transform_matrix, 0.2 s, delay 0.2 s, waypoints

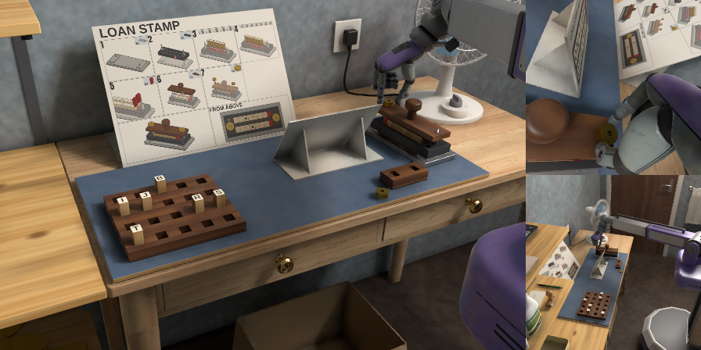R 784 -158 96, 0 0 -100, 36 93 0, 10, tips 15 27 122, 15 68 123, 6 36 87, -8 31 78, -18 32 70. Base. Camera -188 558 566, 80 -33 -50, -38 -93 1
matrix: -0.935 0.355 -0.003 0.784 0.355 0.935 -0.002 -0.158 0.002 -0.003 -1.000 0.096; gripper: 0.010; thumb: 0.015 0.027 0.122; index: 0.015 0.068 0.123; middle: 0.006 0.036 0.087; ring: -0.008 0.031 0.078; little: -0.018 0.032 0.070
base: 0.000 0.000 0.000

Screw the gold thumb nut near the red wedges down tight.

matrix: -0.935 0.355 -0.003 0.785 0.355 0.935 -0.002 -0.158 0.002 -0.003 -1.000 0.095; gripper: 0.000; thumb: 0.015 0.037 0.119; index: 0.016 0.057 0.121; middle: 0.006 0.034 0.083; ring: -0.008 0.030 0.074; little: -0.017 0.031 0.066
